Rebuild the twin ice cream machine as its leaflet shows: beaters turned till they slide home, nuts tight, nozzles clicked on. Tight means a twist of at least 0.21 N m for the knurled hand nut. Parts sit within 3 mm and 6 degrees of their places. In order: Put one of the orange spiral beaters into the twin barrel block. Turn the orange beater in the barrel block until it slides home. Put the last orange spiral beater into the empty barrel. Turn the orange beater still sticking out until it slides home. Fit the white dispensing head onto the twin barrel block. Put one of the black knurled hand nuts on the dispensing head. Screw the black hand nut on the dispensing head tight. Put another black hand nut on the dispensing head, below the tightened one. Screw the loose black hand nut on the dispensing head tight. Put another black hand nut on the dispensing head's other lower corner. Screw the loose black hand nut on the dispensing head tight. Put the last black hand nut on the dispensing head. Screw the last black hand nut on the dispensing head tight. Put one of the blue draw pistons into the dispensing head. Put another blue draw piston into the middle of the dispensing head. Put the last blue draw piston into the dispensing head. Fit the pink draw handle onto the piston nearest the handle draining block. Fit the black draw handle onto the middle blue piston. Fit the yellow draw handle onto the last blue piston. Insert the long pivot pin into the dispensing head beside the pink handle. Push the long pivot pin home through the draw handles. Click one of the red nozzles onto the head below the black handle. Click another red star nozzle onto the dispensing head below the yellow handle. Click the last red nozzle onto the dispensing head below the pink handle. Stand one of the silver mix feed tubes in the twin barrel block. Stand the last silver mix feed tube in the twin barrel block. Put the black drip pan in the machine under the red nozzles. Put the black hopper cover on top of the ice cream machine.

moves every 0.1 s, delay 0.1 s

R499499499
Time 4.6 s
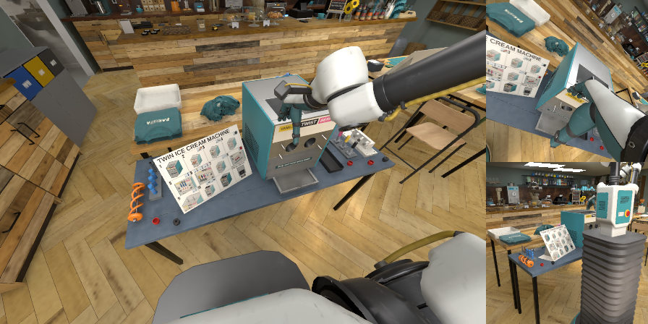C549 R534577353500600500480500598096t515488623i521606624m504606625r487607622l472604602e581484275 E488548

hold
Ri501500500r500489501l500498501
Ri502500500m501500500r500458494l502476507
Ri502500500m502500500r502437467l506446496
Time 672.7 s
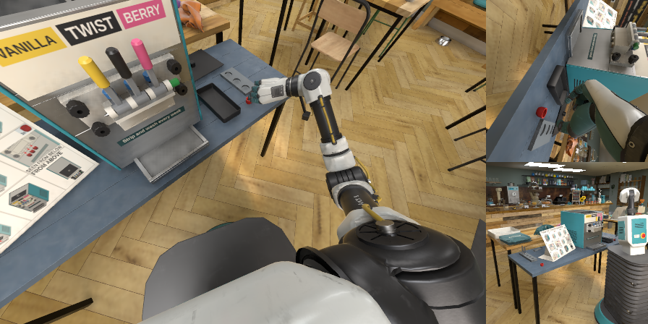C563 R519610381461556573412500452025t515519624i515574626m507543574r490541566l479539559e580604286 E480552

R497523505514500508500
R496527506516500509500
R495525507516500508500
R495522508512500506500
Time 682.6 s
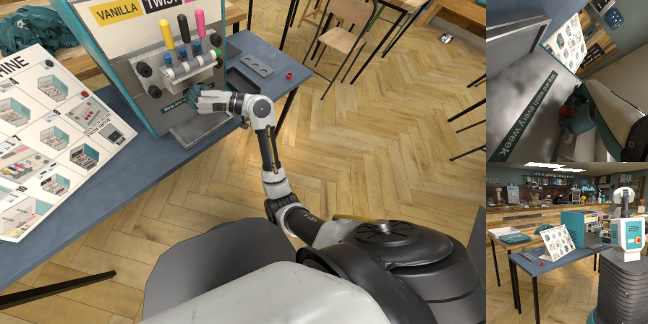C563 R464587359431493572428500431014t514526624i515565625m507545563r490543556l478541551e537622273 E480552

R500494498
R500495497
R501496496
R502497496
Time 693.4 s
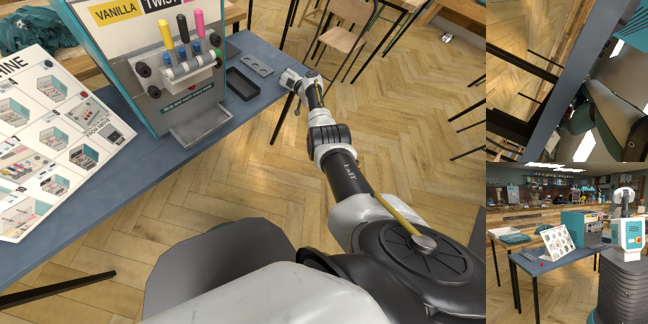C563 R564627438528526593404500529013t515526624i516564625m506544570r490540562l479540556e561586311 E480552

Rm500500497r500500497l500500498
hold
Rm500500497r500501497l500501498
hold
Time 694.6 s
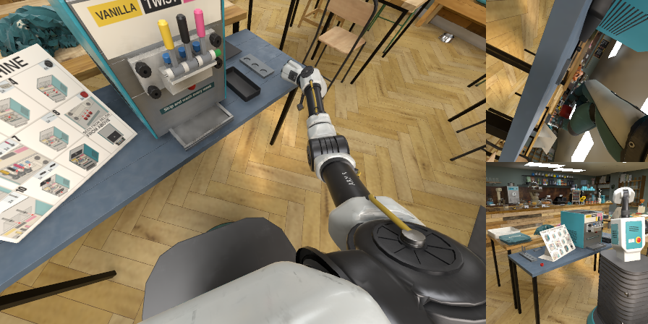C563 R561614435525524594403499526014t516526624i516564625m507545563r490542556l478542551e565597302 E480552

R454485456508487501500
R450487453509486501500
R449487454509486501500
R449487454510486501500
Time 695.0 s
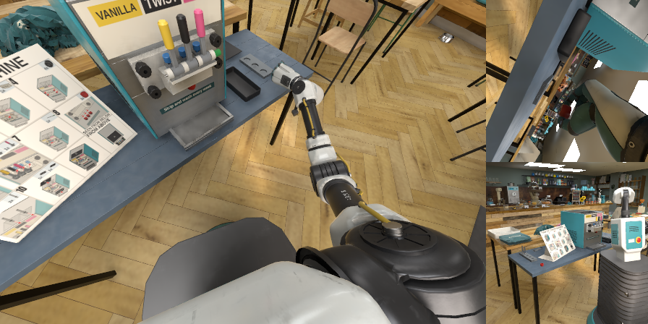C563 R543608419509514599401496509014t516526624i516564625m507545563r490542556l478542551e570608288 E480552

R453487457509487501500
R462489466507489500500
R475492477505493500500
R487496489
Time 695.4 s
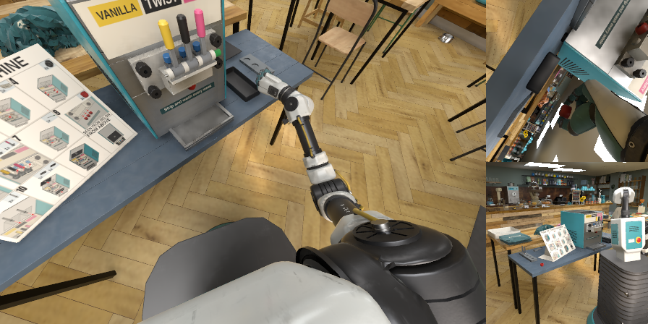C563 R526604404493504600400496493014t516526624i516564625m507545563r490542556l478542551e571614280 E480552

hold
R499498499500499500500
hold
hold
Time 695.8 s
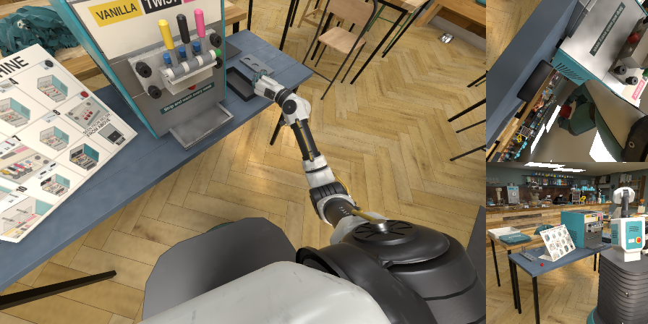C563 R524604402491502600400495491014t516526624i516564625m507545563r490542556l478542551e571614279 E480552

hold
B497507500
B491519500
B485533500
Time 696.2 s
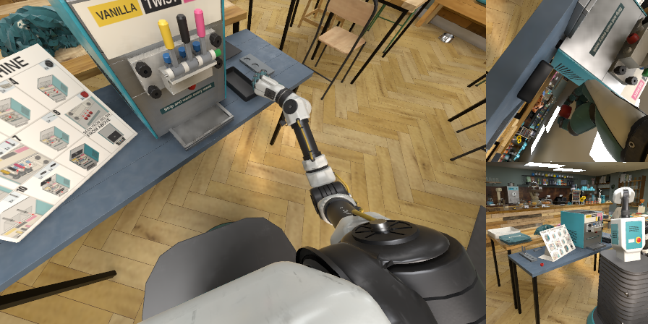C563 R523605402491503600401495491014t516526624i516564625m507545563r490542556l478542551e569614277 E480552

B480543501
B478546501
B480544501
B484536500
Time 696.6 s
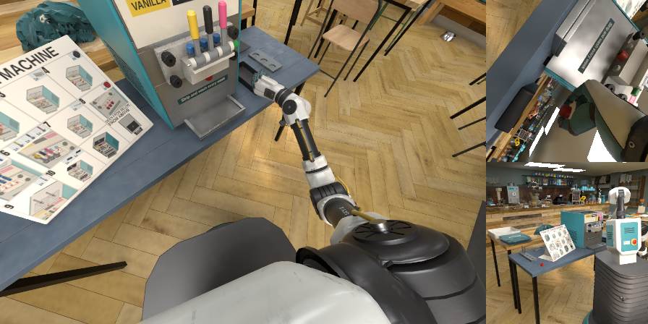C563 R524603402491502600400496491014t516526624i516564625m507545563r490542556l478542551e570614278 E480552

B489524500
hold
hold
hold
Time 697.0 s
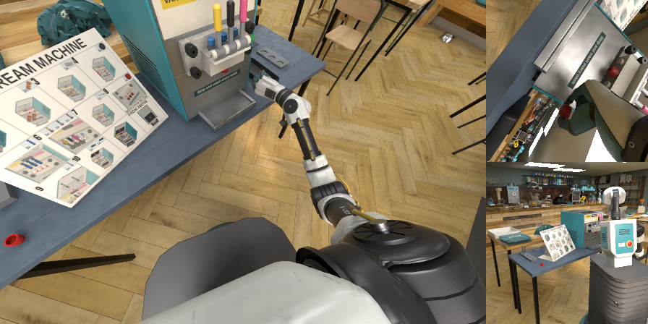C563 R524604403491502600400496491014t516526624i516564625m507545563r490542556l478542551e572614281 E480552

hold
hold
hold
hold
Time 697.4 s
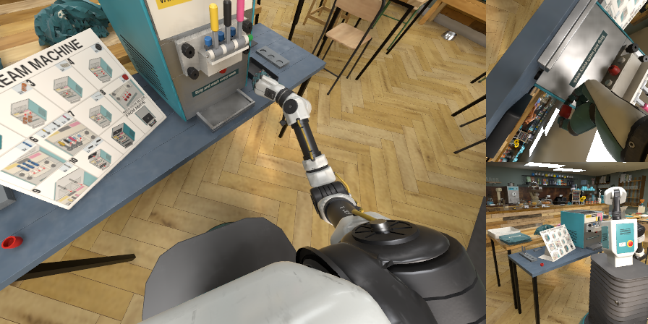C563 R524604402491502600400496491014t516526624i516564625m507545563r490542556l478542551e571614280 E480552

hold
hold
hold
R498497497
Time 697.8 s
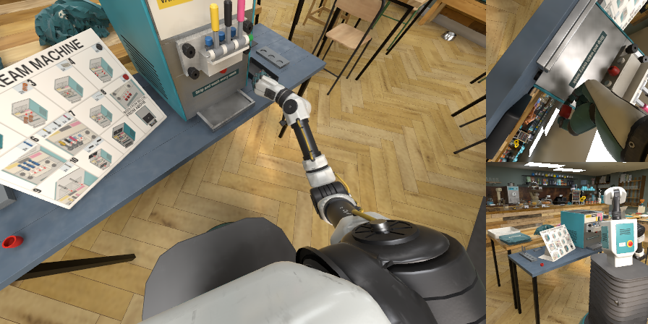C563 R524604402491502600400495491014t516526624i516564625m507545563r490542556l478542551e571614280 E480552

R490496490502497500500
R479494481504494500500
R465490470506491500500
R455487461507488501500
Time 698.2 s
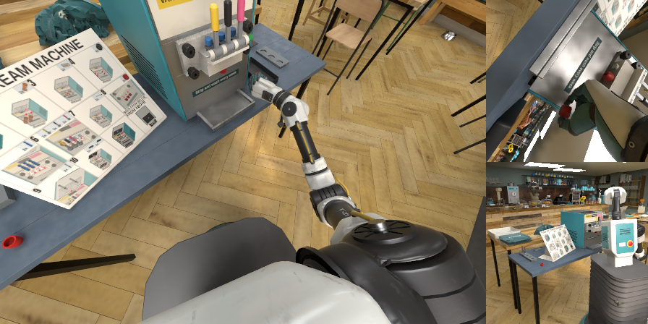C563 R516602396484498599401496484014t516526624i516564625m507545563r490542556l478542551e570616276 E480552

R450486456508487501500
R450486456509486501500
R449486456509486501500
R451487457509486501500
